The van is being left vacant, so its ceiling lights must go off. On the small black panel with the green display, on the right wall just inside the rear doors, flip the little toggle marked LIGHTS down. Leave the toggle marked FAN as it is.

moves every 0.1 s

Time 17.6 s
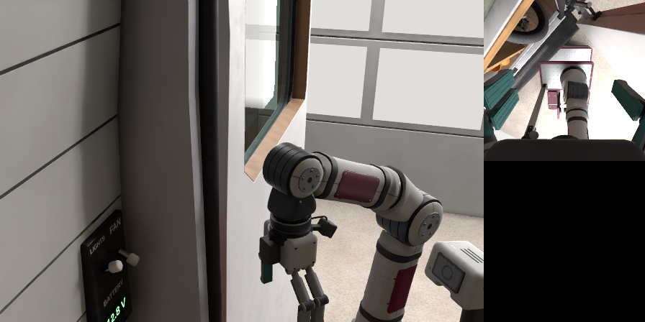C525 R520650436500600501453500588120e582633480

R501498501500500500460
R502497498499501503460
R503494493499502507460
R505490488498504511460
R505487483497505515460
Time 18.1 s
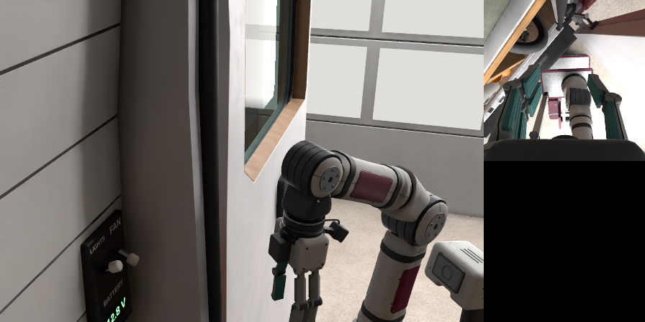C525 R521648432488599499457496590056e584633481

R504484480497505518460
R503481478497506518460
R501480478496506518477
R499479478496506518500
R498477477497506518500
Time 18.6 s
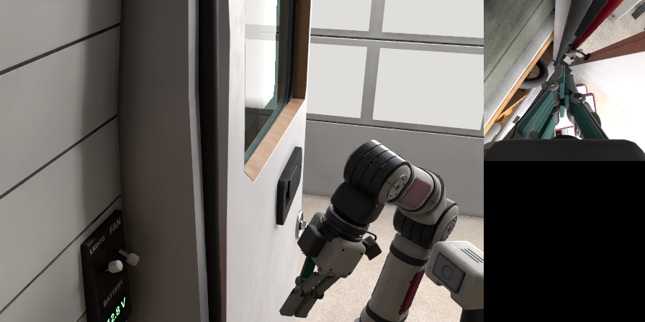C525 R522638420455589497470488595000e590634480

R495476476497506518500
R493475476496505518500
R492474477496505518500
R490473476497506518500
R488472476497506518500
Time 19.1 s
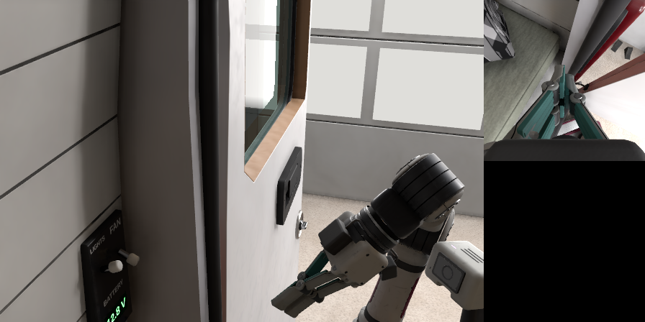C525 R517624406428569499485486598000e586634474

R486473479497505517500
R487476483498505515500e473497490
R487479485498505514500e456496492
R486480488498504512500e440498491
R486481489498503510500e442502486
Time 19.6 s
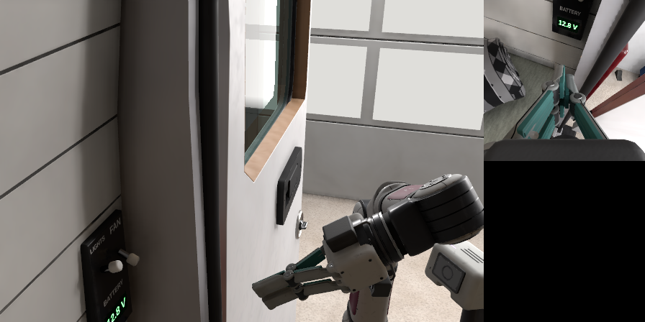C525 R510612397413549503497488599000e565632467

R487484489498503509500e461505482
R487484488499504511500e474506479
R481479487498505514500e483506477
R474474485498506517500e490507476
R470472487498506518500
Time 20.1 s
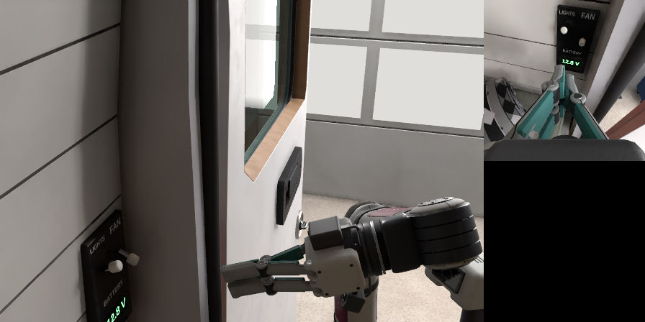C525 R499601389404527509507493599000e551635456

R466473490498506518500
R463476495498506517500
R464480499498505516500
R469485503499503512500
R475490505500502508500
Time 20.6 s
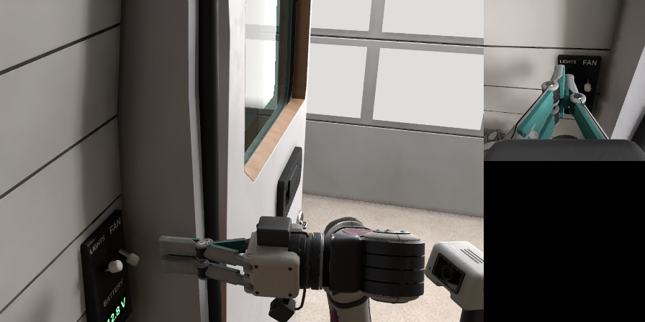C525 R481591387401502517517500599000e545638450

R487495504
hold
hold
hold
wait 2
R501497502
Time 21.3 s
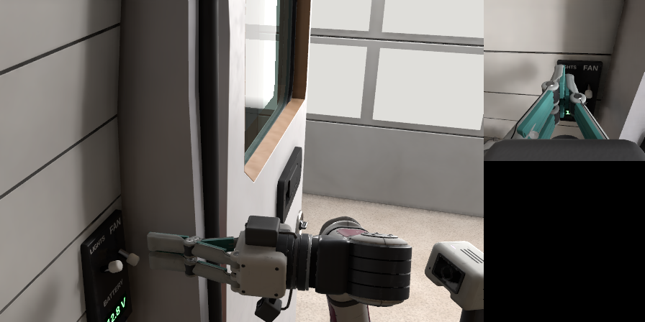C525 R478591388401500517517500599000e545638451

R502496503
hold
hold
hold
R491498505
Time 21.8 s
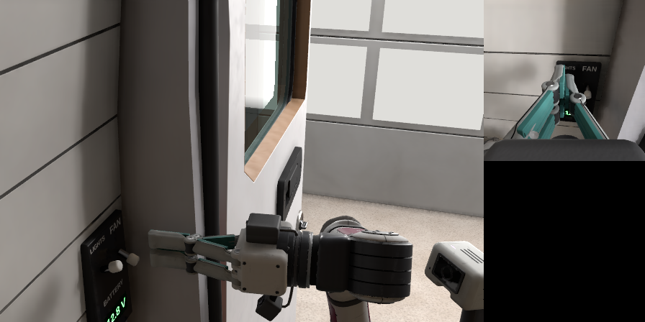C525 R478590388401500517517500599000e545638451

R481497509
R476498512
R477498511
R482500508e492500507
R487502506
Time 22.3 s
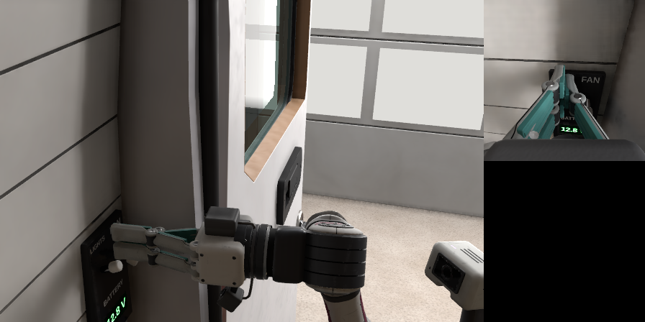C525 R466591393401500517517500599000e542638454

R493505504
R497506502
R500506501
R501507502
R500506502
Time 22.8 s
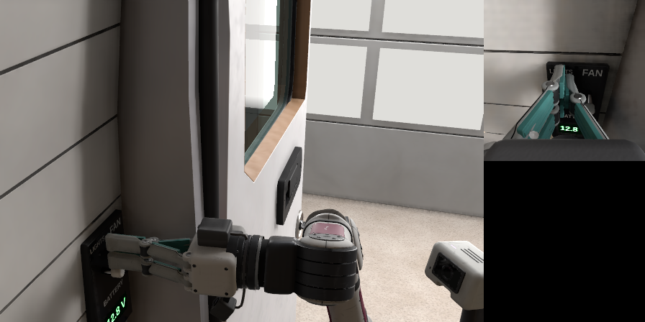C525 R465595393402500517517500598000e542637458

R500504501
R501501501
hold
hold
hold
R512498497
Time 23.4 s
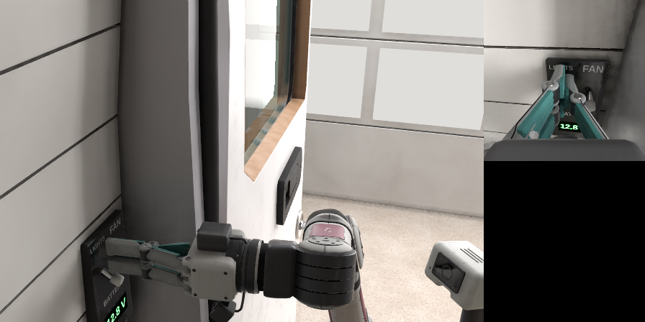C525 R465596393401500517517500599000e543636458

R524498493
R536498488
R544498484500500500540
R547498483500500500540
R546499484500501500540
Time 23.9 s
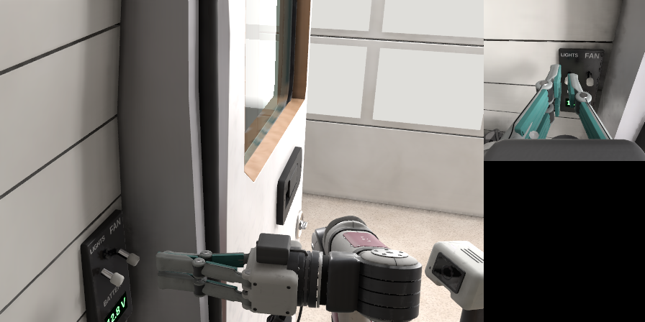C525 R484596386401500517517500599020e547637453

R537499487500501500540
R529499490500500500540
R516499496500500500540
R505498499500501500540
R500498501499501500527
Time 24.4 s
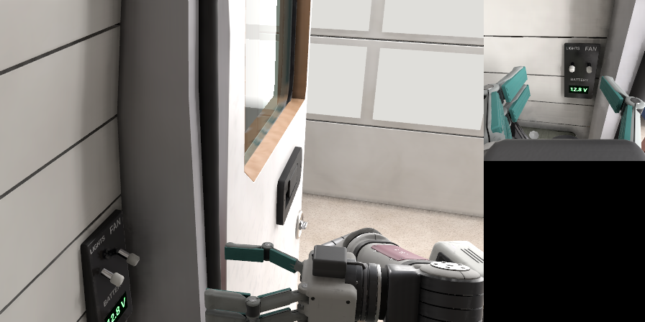C525 R496596381402500517517500598103e549638446

hold
R501498502500500500500
hold
R501498502
hold
